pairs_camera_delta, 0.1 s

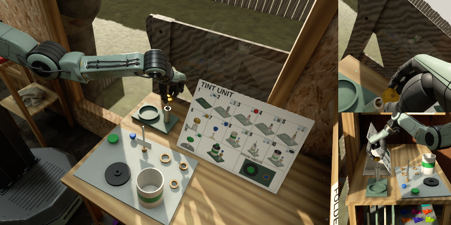R 2 -67 922, -3 71 71, 55 -58 60, 29, tips 19 30 149, 31 79 150, 7 77 149, -14 52 68. Camera 770, 5 -71 -70

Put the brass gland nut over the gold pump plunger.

position x=-1 y=+5 z=+4 rotation rx=-0.8 ry=+0.0 rz=+0.0 grip=-15 thumb thumb_x=+1 thumb_y=+14 thumb_z=-3 index index_x=-1 index_y=-7 index_z=-2 middle middle_x=+0 middle_y=-6 middle_z=-2 ring ring_x=+0 ring_y=-1 ring_z=+0
